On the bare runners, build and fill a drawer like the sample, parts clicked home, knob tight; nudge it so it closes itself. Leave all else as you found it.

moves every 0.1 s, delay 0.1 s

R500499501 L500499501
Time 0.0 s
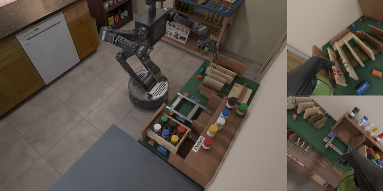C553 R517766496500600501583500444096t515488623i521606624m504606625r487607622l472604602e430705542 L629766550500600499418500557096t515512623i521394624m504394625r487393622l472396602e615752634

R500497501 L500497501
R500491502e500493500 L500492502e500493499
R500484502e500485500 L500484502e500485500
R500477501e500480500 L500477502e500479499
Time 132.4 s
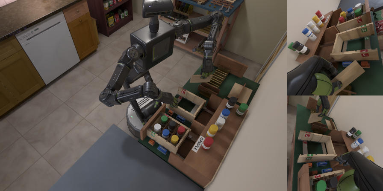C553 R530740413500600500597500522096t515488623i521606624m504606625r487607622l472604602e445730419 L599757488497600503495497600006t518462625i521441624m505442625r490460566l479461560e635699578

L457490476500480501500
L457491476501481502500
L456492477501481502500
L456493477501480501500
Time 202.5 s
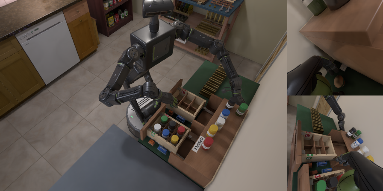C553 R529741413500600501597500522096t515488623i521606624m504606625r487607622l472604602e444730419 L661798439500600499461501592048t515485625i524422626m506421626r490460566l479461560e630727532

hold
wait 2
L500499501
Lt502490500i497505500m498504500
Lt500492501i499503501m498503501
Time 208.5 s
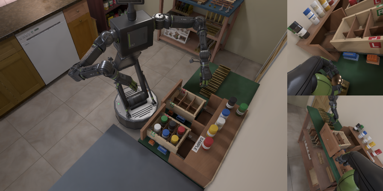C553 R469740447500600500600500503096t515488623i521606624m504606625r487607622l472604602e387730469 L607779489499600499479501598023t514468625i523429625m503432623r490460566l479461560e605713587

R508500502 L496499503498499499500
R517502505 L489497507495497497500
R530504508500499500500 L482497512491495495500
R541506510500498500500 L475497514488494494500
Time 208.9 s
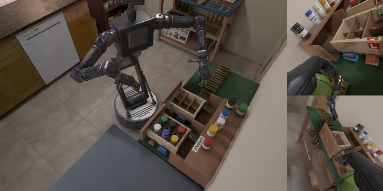C553 R477742448500600501600500504096t515488623i521606624m504606625r487607622l472604602e393732465 L603779491503600492476509597023t514468625i523429625m503432623r490460566l479461560e604714592

R549507510 L471497516486493494500
R552508510499499500500 L470496517485493493500
R553508511499498500500 L469496517485492492500
R553508512 L468496516484492492500
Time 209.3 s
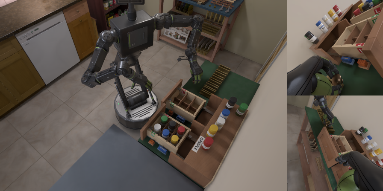C553 R499746453499600501600501506096t515488623i521606624m504606625r487607622l472604602e413737459 L591778497515595473468531590023t514468625i523429625m503432623r490460566l479461560e603719602

R552508511500498499500 L468496516484492493500
R552509511 L468496516484492493500
R552509511499498500500 L467496515484493492500
R552508511 L467497514484493492500e495529485
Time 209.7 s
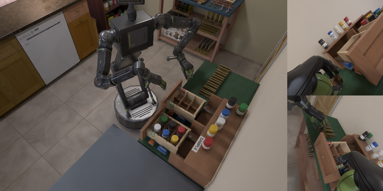C553 R522750457499600501600501509096t515488623i521606624m504606625r487607622l472604602e434738457 L578776503529584454463554575023t514469625i523429625m503432623r490460566l479461560e601727602

R552508511500499499500 L468498514485492492500
R552508510500498499500 L468498512485492492500
R552508510 L468499510485492492500
R551508510499499499500 L469500508485492492500
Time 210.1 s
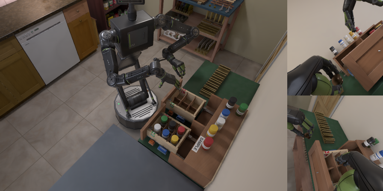C553 R545753462499600501599501512096t515488623i521606624m504606625r487607622l472604602e454737461 L565775508544568441462573556023t514469625i523429625m503432623r490460566l479461560e596744593

R547510510499499499500 L469500505485492492500
R541511509500498499500 L469501503484492492500e468545485
R525514505500499499500 L470503499484493492500e463543489
R509515501 L470504495485492493500e460540490
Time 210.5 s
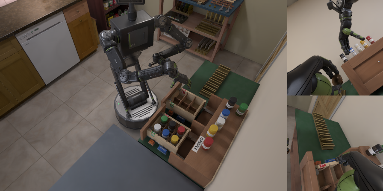C553 R563759466499600500599501514096t515488623i521606624m504606625r487607622l472604602e469735466 L553776509558548434465588533023t514469625i523429625m503432623r490460566l479461560e582763586

R499511499 L471505488485492493500e457537489
L472507482485493492500e453534490
L474511473485493492500e448531488
L476513464485493493500e442527482
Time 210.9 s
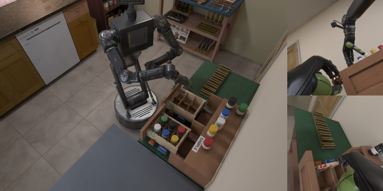C553 R563762465500600500599500513096t515488623i521606624m504606625r487607622l472604602e469737467 L542778501570525433473596509023t514469625i523429625m503432623r490460566l479461560e562778581

L479515456486493493500e439521473
L481517453487493493500e444510460
L486516455488494494500
L492513458490495495500
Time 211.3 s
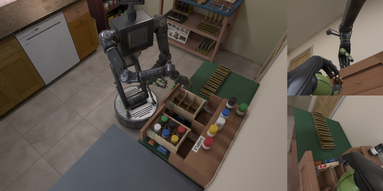C553 R563762465500600500599500513096t515488623i521606624m504606625r487607622l472604602e469736467 L535784481578504438483598486023t514469625i523429625m503432623r490460566l479461560e538783565

R500499501 L502508470495497498500e480490464
L510502483e500492479
L509500494e507496491
hold
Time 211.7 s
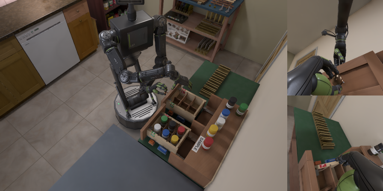C553 R563762465500600500599500513096t515488623i521606624m504606625r487607622l472604602e469737467 L537786472580500440486597481023t514469625i523429625m503432623r490460566l479461560e534780554

hold
L500499501
hold
hold
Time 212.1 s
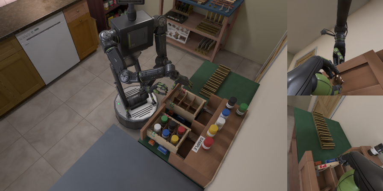C553 R563762465500600500599500513096t515488623i521606624m504606625r487607622l472604602e469737467 L537786472580500440485597481023t514469625i523429625m503432623r490460566l479461560e534780554

R499502501 L504498498500499499500
R499506502 L507496495499498499500
R498508501 L507496494499498500500
R498508501500500499500 L505497496500498501500
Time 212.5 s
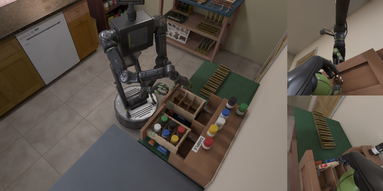C553 R562764465500600500599500513096t515488623i521606624m504606625r487607622l472604602e468738467 L540785470581499441486597480023t514469625i523429625m503432623r490460566l479461560e534779552

R498507501 L504498497
R499506502 L504498497
R499504502 L504499498
R499503501 L503499498
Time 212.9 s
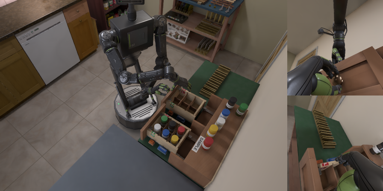C553 R562766465501600500599499513096t514487623i521606624m504606625r487607622l472604602e467739467 L541785469582500442486597480023t513469625i523429625m503432623r490460566l479461560e534779551

hold
hold
Rt502501501 L501499499506500495500
L501499499514500490500e513503512
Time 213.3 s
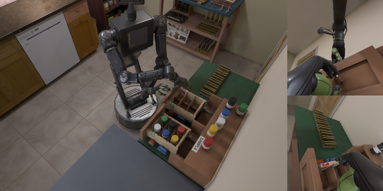C553 R562766465500600500599500513096t514487623i521606624m504606625r487607622l472604602e468739468 L542785469582500443488598483023t513468625i523430625m503432623r490460566l479461560e535779552

L502498500522500484500
Rt502502501 L502498501528500480500e531504525
L502498501531500478500
L503498501532500477500
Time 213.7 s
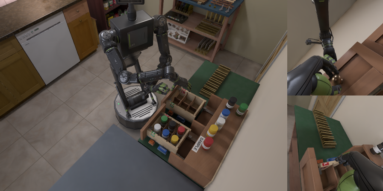C553 R562766465500600500599500513096t515487623i521606624m504606625r487607622l472604602e468739467 L542785469582500443514597521023t513469625i523430625m503432623r490460566l479461560e547780562

L503498501532501476500
L502497501532501476500
L502497500532500477500
L503497500532500477500e526490514
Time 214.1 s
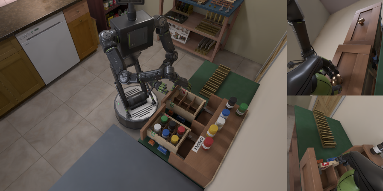C553 R562766465500600500599500513096t515487623i521606624m504606625r487607622l472604602e468739467 L542785470582500442543567561023t514469625i523430625m503432623r490460566l479461560e559778571

Rt502502501 L503496500532500477500
L502496500532500477500
L502496500532500477500e516490501
L502496500532500477500e515489493
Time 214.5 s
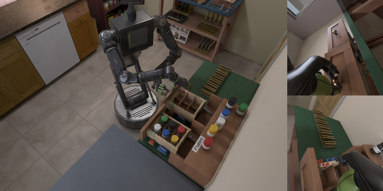C553 R562766465500600500599500513096t515488623i521606624m504606625r487607622l472604602e468739467 L543784470582500442557516581023t515469625i523430625m503433623r490460566l479461560e567774574

Rt502502501 L502496500532500476500e512489486
L502495499532500477500e508489480
L502495499532500477500e505489474
L501495499532500477500e501489469
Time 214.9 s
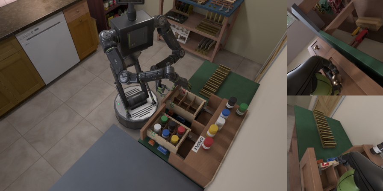C553 R562766465500600500599500513096t515488623i521606624m504606625r487607622l472604602e468739468 L543783470582500442553460575022t516468625i523429625m503432623r490460566l479461560e570770566

L501495498532499477500e496489465
L501495498532499477500
L501496498533500477500
Rt502503501 L500496498530500478500
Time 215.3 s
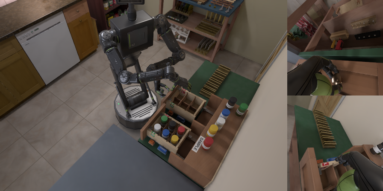C553 R562766465500600500599500513096t515488623i521606624m504606625r487607622l472604602e468739467 L542783470581500442532416544022t516467625i523428626m503432623r490460566l479461560e567766552

L499496500519499486500
L498496502
L498497502
L498497502500500500500
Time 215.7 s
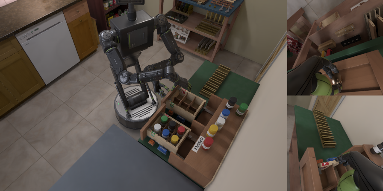C553 R562766465500600500599500513096t516487623i521606624m504606625r487607622l472604602e468739467 L542782470582500442521407530023t516466625i523427626m503431623r490460566l479461560e564764546

hold
hold
Rt501504501 L500500500499500500500t499493498i499506499m500505499
L501502499498500501500t500498500i500502500m500502500
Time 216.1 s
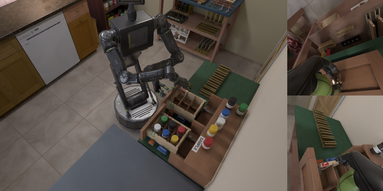C553 R562766465500600500599500513096t516487623i521606624m504606625r487607622l472604602e468739467 L542783470582500442521407530023t516466625i523427626m503431623r490460566l479461560e564764546

L501502499497500501500t500501500i500499500m500499500
L501501499497500502500t500502500i500496500m500496500
L501501499494500505500t500504499i500494500m500494500
L501501500488500509500t500512499m501493501
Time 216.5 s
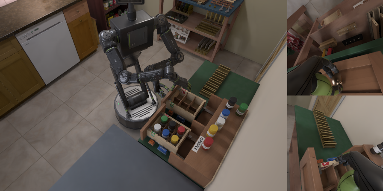C553 R562766465500600500599500513096t515487623i521606624m504606625r487607622l472604602e467739467 L542783469582500442525410535029t516470625i523424626m503428623r490460566l479461560e565765548

L500501501474500518500t499513499i500501500m502497502
L500500502461500526500t499508499i500505499m503502501
Rt500504501 L500500502456501531500t499502500e511513544
L499500501455501531500t500498500i500503500m502503500
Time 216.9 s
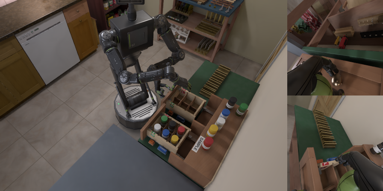C553 R562766465500600500599500513096t515487623i521606624m504606625r487607622l472604602e467739467 L543783469582500443549450571040t515481624i523426625m505427625r490460566l479461560e569770563

L498500501457501530500e495513533
Rt501505501 L498500501459501528500
Rt501506501 L498500500460501527500
L498501500460501527500
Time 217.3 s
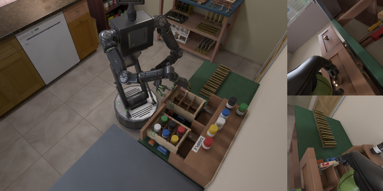C553 R562766465500600500599500513096t515488622i521606624m504606625r487607622l472604602e467739467 L542784469582500443556523580037t515479624i523427626m507428625r490460566l479461560e565776574

L498501500459500528500
Rt501504501 L498500500457500530500
L498499500455501531500e466508473
L498498500454501531500
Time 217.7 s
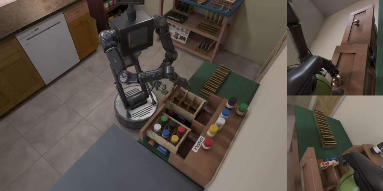C553 R562766465499600500599501513096t515489623i521606624m504606625r487607622l472604602e468739467 L542784469582500443532584545037t515479624i523427626m507428625r490460566l479461560e553780568

L498498499454500532500
L498499500455500533500
L499498501464500526500e466493466
L499498501481500514500
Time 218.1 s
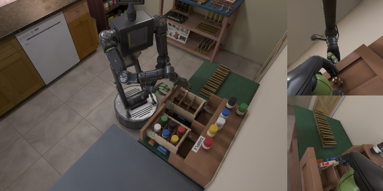C553 R562766465500600500599500513096t516489623i521606624m504606625r487607622l472604602e468739467 L541784469581499442490598485037t515479624i523427626m507428625r490460566l479461560e535780554

Rt500503500
L501500501500499501500
L501499501
hold
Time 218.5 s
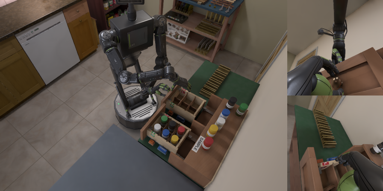C553 R562766465500600500599501513096t515488622i521606624m504606625r487607622l472604602e468739467 L542784469582499442487597480037t515479624i523427626m507428625r490460566l479461560e534779552

Rt500504501
hold
Rt500505501 L501500500
hold
Rt500505501
hold
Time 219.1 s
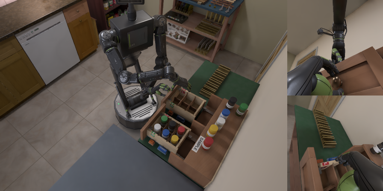C553 R562766465500600500599500513096t515488622i521606624m504606625r487607622l472604602e468739467 L542784468582500442487597480037t515479624i523427626m507428625r490460566l479461560e534779552

Rt500504501
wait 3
Lt500496500i500506500m500504500
L500499501502500499500e506499498
L501499501503500498500t500496500i500506500m500504500
L501499501503500498500t500496500i500504500m500504500
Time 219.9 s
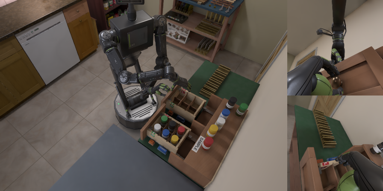C553 R562766465500600500599500513096t515488622i521606624m504606625r487607622l472604602e468739467 L542784468582500442488598483029t515476624i523433626m507431625r490460566l479461560e536779552

L500499501506500495500t500496500m500504500
L500499501512500491500t500496500e511503511
L501499501525500482500t500493498i500504499m500502499r500500499l500500499
Rt499504501 L501499501538500474500t501485495i499508497m499506497r500500497l501500497
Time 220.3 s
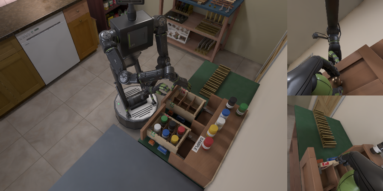C553 R562766465500600500599500513096t515488622i521606624m504606625r487607622l472604602e468739467 L542784468582500442503600504025t516474625i523436626m506434625r490460566l479461559e542780557

L501499501544500469500t501479493i499511496m499509496
L501499502545500467500i499509497r500500497
L500498502545500467500t500479494r500500497l501500497e541488524
L500497502544501468500
